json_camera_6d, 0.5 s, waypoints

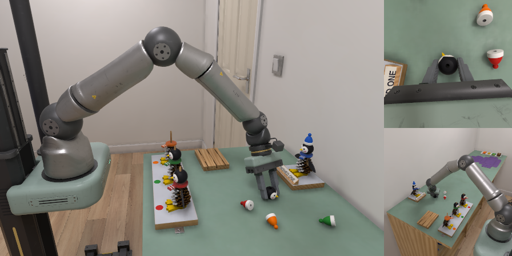R 243 201 796, 20 98 -4, -89 16 -44, 38. Base. Camera 485, 0 -94 -35
{"arm": {"position": [0.243, 0.201, 0.796], "rotation": [0.419, -0.126, -0.899, -0.885, 0.164, -0.436], "gripper": 0.038}, "base": [0.000, 0.000, 0.000]}

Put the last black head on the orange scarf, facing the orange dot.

{"arm": {"position": [0.211, 0.160, 0.800], "rotation": [0.322, -0.111, -0.940, -0.934, 0.125, -0.334], "gripper": 0.033}, "base": [0.000, 0.000, 0.000]}
